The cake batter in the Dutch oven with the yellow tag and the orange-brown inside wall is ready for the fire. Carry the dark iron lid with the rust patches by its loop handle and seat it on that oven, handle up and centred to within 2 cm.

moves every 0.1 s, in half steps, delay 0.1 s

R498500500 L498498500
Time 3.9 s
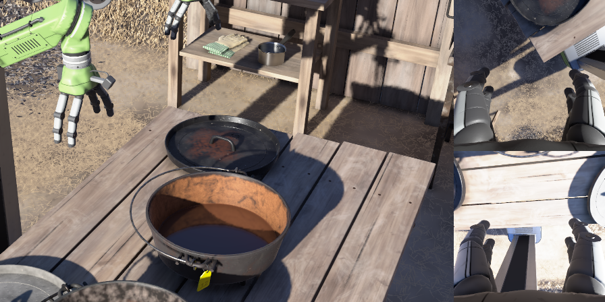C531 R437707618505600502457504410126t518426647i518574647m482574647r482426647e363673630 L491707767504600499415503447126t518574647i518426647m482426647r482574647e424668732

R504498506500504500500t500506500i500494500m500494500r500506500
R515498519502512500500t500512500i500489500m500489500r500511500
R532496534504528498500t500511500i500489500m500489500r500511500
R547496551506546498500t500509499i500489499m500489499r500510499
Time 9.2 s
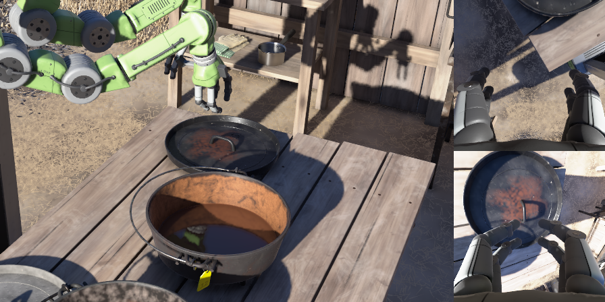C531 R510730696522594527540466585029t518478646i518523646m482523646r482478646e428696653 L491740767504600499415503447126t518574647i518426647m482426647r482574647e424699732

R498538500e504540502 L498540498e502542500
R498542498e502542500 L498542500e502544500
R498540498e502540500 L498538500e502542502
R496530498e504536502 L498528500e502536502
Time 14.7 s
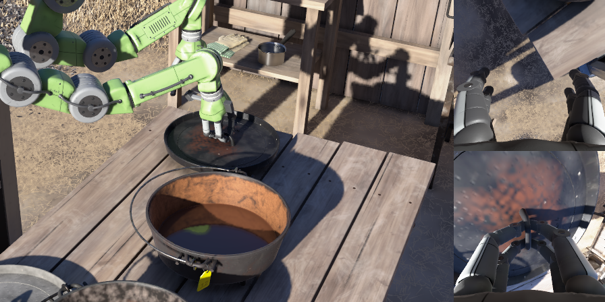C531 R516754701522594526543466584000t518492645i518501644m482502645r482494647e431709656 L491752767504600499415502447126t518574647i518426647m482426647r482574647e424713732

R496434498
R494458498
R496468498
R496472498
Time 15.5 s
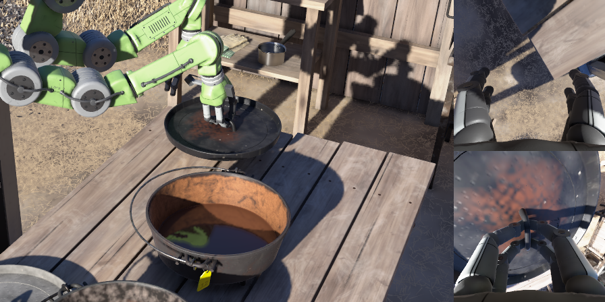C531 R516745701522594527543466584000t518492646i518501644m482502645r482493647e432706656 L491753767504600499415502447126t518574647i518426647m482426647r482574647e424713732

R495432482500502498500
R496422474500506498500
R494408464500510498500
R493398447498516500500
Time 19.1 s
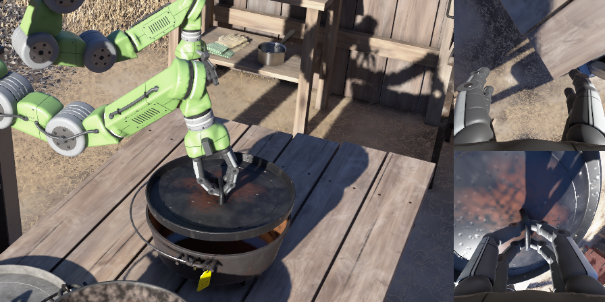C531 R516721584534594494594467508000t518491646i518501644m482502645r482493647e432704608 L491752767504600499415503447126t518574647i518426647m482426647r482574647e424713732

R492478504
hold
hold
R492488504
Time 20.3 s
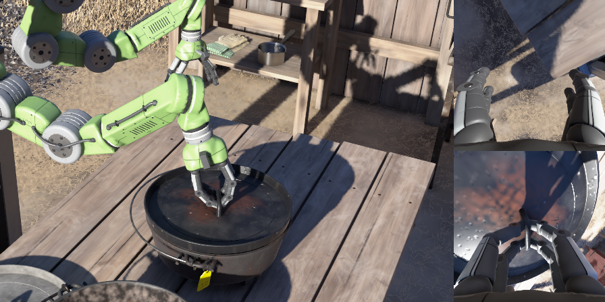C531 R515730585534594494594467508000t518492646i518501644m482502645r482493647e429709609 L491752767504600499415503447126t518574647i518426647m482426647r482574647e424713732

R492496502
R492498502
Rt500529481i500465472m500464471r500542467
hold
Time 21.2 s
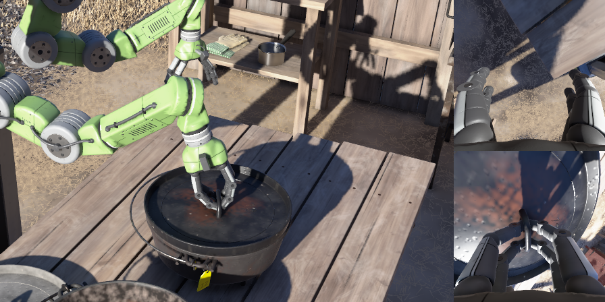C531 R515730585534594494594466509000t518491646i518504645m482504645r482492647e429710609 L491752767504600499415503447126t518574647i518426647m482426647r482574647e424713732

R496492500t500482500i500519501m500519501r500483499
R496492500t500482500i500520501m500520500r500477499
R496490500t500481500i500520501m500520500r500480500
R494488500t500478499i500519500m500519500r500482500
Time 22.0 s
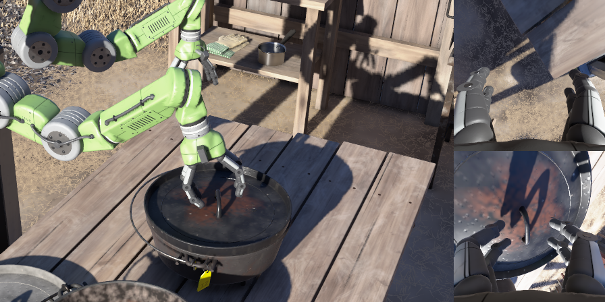C531 R513725585534594493594467509075t518452646i518543647m482543647r482456647e430708609 L491752767504600499415503447126t518574647i518426647m482426647r482574647e424713732

R461434510t500502500
R453430511
R445432515
R439436516
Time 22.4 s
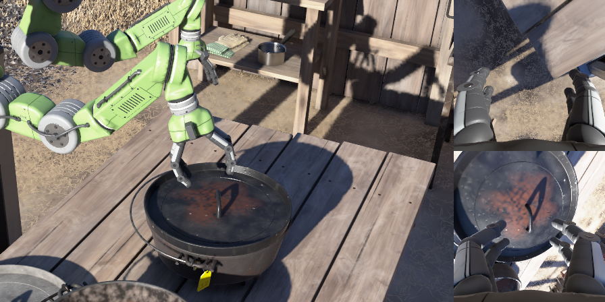C531 R506712587534594493594466509075t518455647i518545647m482545647r482455647e428703609 L491752767504600499415503447126t518574647i518426647m482426647r482574647e424713732

R439442516
R443450515
R455462511
R469474508
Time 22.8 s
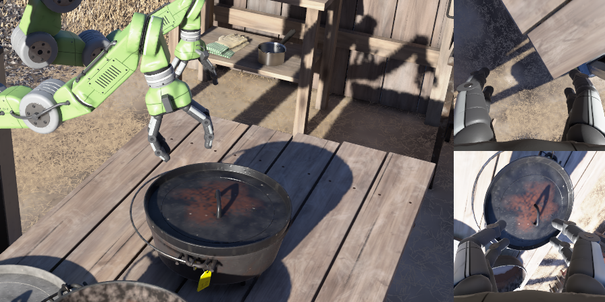C531 R494699590535594493594466509075t518455647i518545647m482545647r482455647e418692613 L491752767504600499415503447126t518574647i518426647m482426647r482574647e424713732

R484486503e484478507
Re492488504
hold
hold
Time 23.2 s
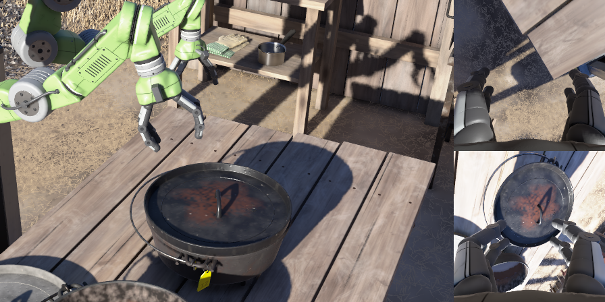C531 R490696592534594493594467509075t518455647i518545647m482545647r482455647e413688614 L491752767504600499415503447126t518574647i518426647m482426647r482574647e424713732

hold
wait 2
R498502498
hold
hold
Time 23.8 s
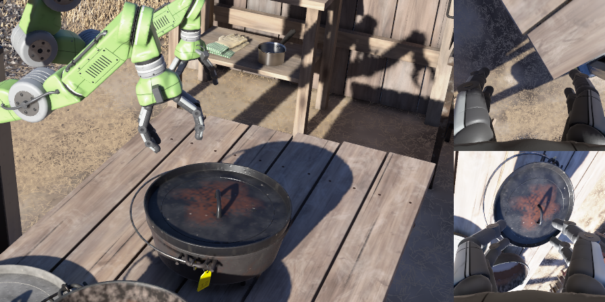C531 R490697591534594493594467509075t518455647i518545647m482545647r482455647e413688614 L491752767504600499415503447126t518574647i518426647m482426647r482574647e424713732

hold
hold
hold
hold
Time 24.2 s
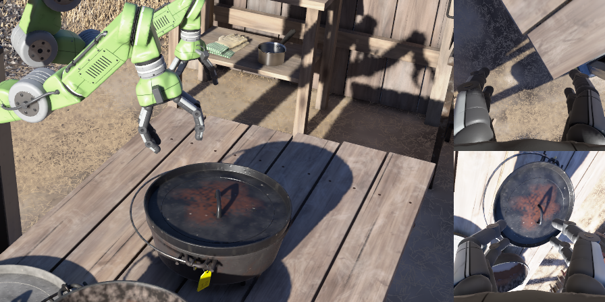C531 R490697591534594493594467509075t518455647i518545647m482545647r482455647e413688614 L491752767504600499415503447126t518574647i518426647m482426647r482574647e424713732

hold
hold
hold
hold
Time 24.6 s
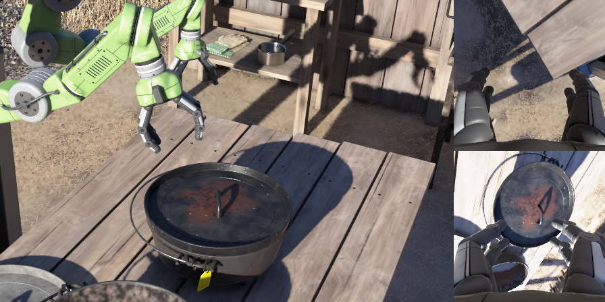C531 R490697591534594493594467509075t518455647i518545647m482545647r482455647e413688614 L491752767504600499415503447126t518574647i518426647m482426647r482574647e424713732

done
